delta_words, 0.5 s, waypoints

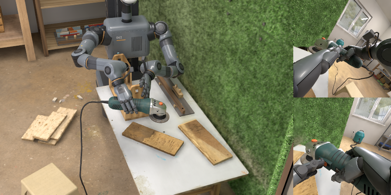R -51 1131 1450, 36 93 -4, 17 -11 -98, 38, tips 26 16 126, 27 80 125, 6 62 125, -14 58 119. L -62 1113 1575, -84 31 -45, -46 5 89, 28, tips 58 -103 74, 33 -142 96, 6 -152 101, -22 -144 97. Base. Camera 1711, 1 59 81, 100 -1 0

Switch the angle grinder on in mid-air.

R left 6 up 6 away 3 ccw 2 tipright 1 close 15t492520498i497471493m500487495r500500500 L right 14 up 1 near 4 ccw 2 open 9t500499500i500500500m500483472r500500500
